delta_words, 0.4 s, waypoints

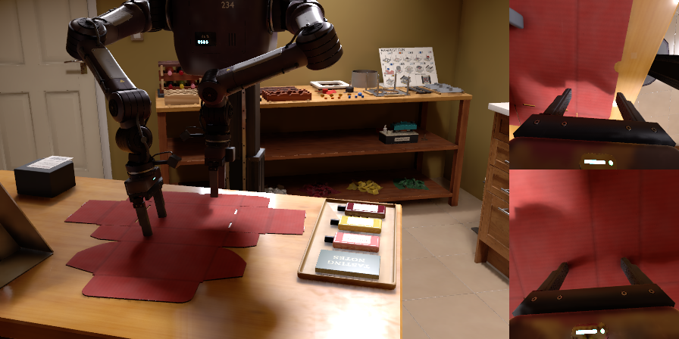R -243 519 1188, 17 98 -3, -14 0 -99, 100. L -101 500 1366, -1 100 -9, 14 9 99, 84. Base. Camera 1445, 0 31 95, 100 0 0

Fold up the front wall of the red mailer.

R left 3 down 15 away 1 tipnear 1 open 1 L left 27 down 20 near 3 tipaway 3 tipright 1 open 26 B500500499
